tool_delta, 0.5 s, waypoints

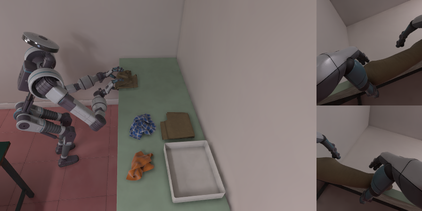R -313 1360 1730, 87 22 44, 24 -97 2, 109, tips 21 -6 154, 30 122 155, 6 124 155. L -336 1371 1913, 96 24 -11, -25 97 -4, 108, tips 22 5 154, 30 -123 155, 5 -123 155. Base. Camera 1371, 4 69 73, 100 -6 0

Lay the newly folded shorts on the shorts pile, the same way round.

R502501492500500500493t500502500i500496500m500494500 L503491490500500500491t500496500i500506499m500506500 B500500500
